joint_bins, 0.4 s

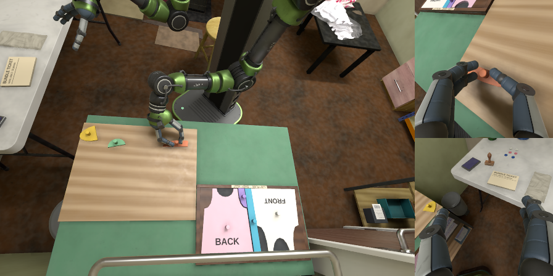R joints 23 2 131 50 -89 77, 569 -310 211, 77 -14 -62, -17 -98 0, 126, tips 0 -75 146, 12 74 147, -12 74 147. L joints -24 4 102 -35 -83 157, 512 204 35, -1 75 -66, 87 -32 -38, 20, tips 0 19 146, 12 -18 147, -12 -18 147. Torso joints 558. Base. Camera 695 418 766, -37 -17 -91, -71 69 15

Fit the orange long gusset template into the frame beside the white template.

128 128 128 128 128 128 255 128 128 128 128 128 128 128 128 128 129 129 126 129 128 127 11 128 123 128 128 133 128 128 133 128 128 128 128 128
